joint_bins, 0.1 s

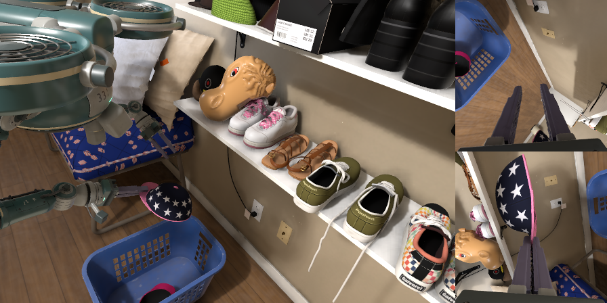R joints -20 38 -52 118 -64 -16 3, 230 -2 787, 69 65 -32, -45 3 -89, 1. L joints -32 -3 44 112 -114 64 47, 232 302 730, 73 -23 -65, 69 29 67, 30. Torso joints 512. Camera 498 -675 1421, -3 84 -55, 99 11 12

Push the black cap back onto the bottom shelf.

128 128 128 128 128 128 128 0 121 130 139 139 137 131 134 97 128
